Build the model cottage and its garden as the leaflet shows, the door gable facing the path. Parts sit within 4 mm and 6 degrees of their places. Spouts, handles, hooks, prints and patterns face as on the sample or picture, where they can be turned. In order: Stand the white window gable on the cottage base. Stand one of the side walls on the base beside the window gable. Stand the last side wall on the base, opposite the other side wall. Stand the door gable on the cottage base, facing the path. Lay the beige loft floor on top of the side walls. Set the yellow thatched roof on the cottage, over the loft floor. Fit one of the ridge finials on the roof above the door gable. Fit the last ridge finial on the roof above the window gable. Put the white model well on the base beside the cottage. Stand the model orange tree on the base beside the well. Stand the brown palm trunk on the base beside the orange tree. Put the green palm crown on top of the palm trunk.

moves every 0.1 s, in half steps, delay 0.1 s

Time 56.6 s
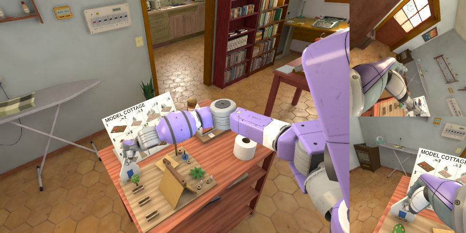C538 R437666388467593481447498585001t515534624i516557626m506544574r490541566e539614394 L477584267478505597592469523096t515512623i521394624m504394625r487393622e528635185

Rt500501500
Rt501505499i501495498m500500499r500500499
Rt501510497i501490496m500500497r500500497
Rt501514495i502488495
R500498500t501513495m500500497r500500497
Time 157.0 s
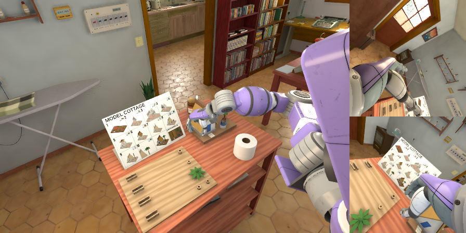C538 R516653411496600502418496557041t515519624i523575625m506575625r490540566e612616404 L477584267478505597592469523096t515512623i521394624m504394625r487393622e528634185

R494558414500458500500
R495574426500458500500e501504499
R496588439499460501500
R498590458500466503500
R500582477501472501500
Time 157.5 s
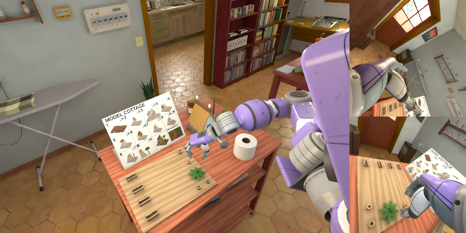C538 R515670391496600501403496524041t515519624i523575625m506575625r490540566e613616404 L477584267478505597592469523096t515512623i521394624m504394625r487393622e528634185

R500562492500480500500e483480508
R499542499500490500500e482476510
R499520501
hold
hold
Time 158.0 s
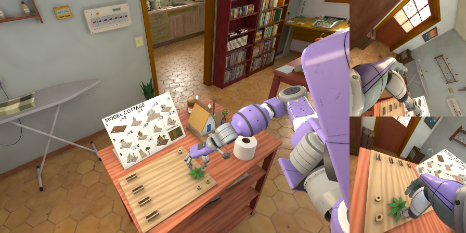C538 R514682389495600501401495512041t515519624i523574625m506575625r490540566e609612406 L477584267478505597592469523096t515512623i521394624m504394625r487393622e528634185

hold
hold
R500516500t500505500i500495500m500495500
R500534500497500500500e484490507
R499538501t500505500i500495500m500495500e477486508
R500530500t500504500i500495500m500495500e477490505
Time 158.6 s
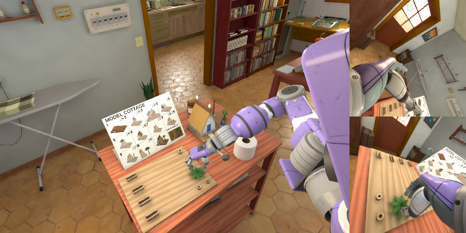C538 R514687389495600500401495512032t515523624i523570625m506570625r490540566e608611407 L477584267478505597592469523096t515512623i521394624m504394625r487393622e528634185

R500516500t500504500i500495500m500495500
Rt500504500i500495500m500495500
R500502500t500505500i500495500m500495500
Rt500505500i500495500m500495500
Rt500505500i500495500m500495500
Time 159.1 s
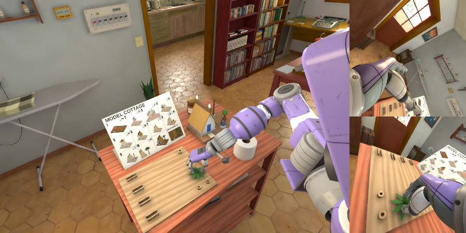C538 R514690389495600500401495512018t515529625i523563625m506563625r490540566e605610407 L477584267478505597592469523096t515512623i521394624m504394625r487393622e528634185

Rt500505500i500495500m500495500
Rt500505500i500495500m500495500
Rt500501500i500495500m500495500
Rt500504499i500499499m500499499
Rt500509497i500498498m500498498r500500498
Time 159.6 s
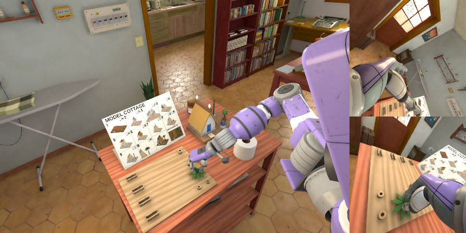C538 R514689389495600500401495512009t515533625i524557626m506557626r490540566e605610407 L477584267478505597592469523096t515512623i521394624m504394625r487393622e528634185

Rt501513496i499496498m500496497r500500497
Rr500500497
Rm499494498r500500497
Ri499495498r500500497
R500496500r500500497
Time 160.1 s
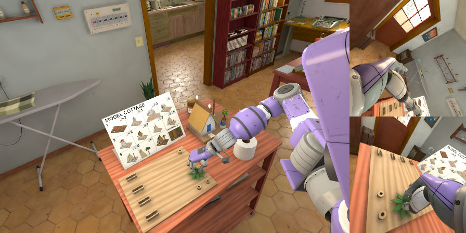C538 R514690389495600500401495512007t515535624i524557625m506558625r490540562e605610407 L477584267478505597592469523096t515512623i521394624m504394625r487393622e528634185

R500482500
R500464500r500501497
R500442500500504500500
R500426503501508499500
R499408510500512500500r500501498e524500493
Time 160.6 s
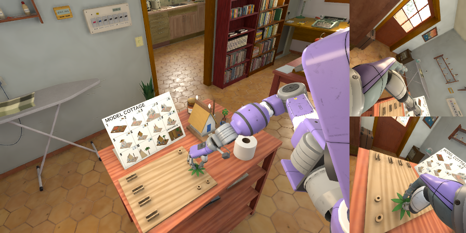C538 R514683389495600500401495513007t515535624i524557625m506557625r490541558e608609407 L477584267478505597592469523096t515512623i521394624m504394625r487393622e528634185

R497396517500516500500e523504495
R496388527500520500500e513506496
R494390540500522500500
R491398554500522500500
R491408568500522500500
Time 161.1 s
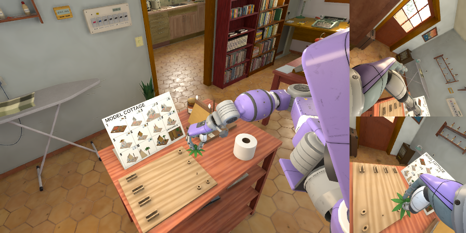C538 R514657395495600501404495528007t515535624i524557625m506557625r490542556e613609405 L477584267478505597592469523096t515512623i521394624m504394625r487393622e528634185

R488420582500522500500
R486430592500524500500e474498508
R485444602501524499500e470498510
R485458605501522499500e467496510
R485468610501520501500
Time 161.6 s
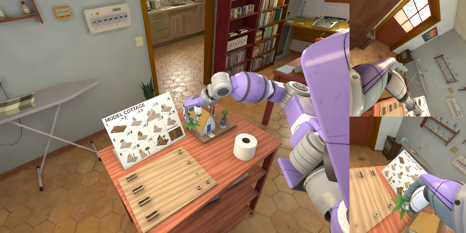C538 R511635419496600501413495548007t515535624i524557625m506557625r490542556e608608407 L477584267478505597592469523096t515512623i521394624m504394625r487393622e528634185

R485478613501520501500
R483486614503518500500
R483494614503518500500
R485498619503518500500
R489500617501518501500
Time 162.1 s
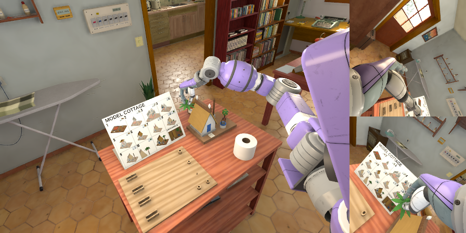C538 R507631447496600502422496562007t515535624i524557625m506557625r490542556e598605409 L477584267478505597592469523096t515512623i521394624m504394625r487393622e528634185

R492500620501520501500
R498500617503522500500
R503498620503526500500
R510498613504526499500
R518500586504522499500
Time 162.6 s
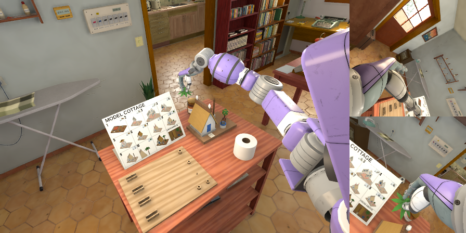C538 R506630474496600502433496574007t516535624i524557625m506557625r490542556e581601410 L477584267478505597592469523096t515512623i521394624m504394625r487393622e528634185

R519500554504514499500
R521498541503510500500
R519498537503508500500
R519498537503508500500
R527498533503508500500
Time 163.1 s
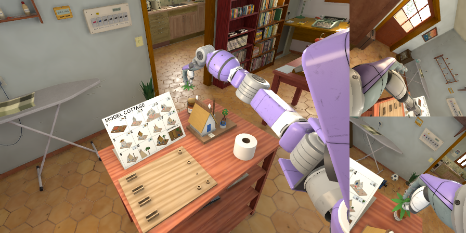C538 R512630491496600503444495582007t516535624i524557625m506557625r490542556e567597408 L477584267478505597592469523096t515512623i521394624m504394625r487393622e528634185

R542498523501510499500
R562498518501512499500
R572498513500514500500
R585502501500516500500
R592506485500516500500
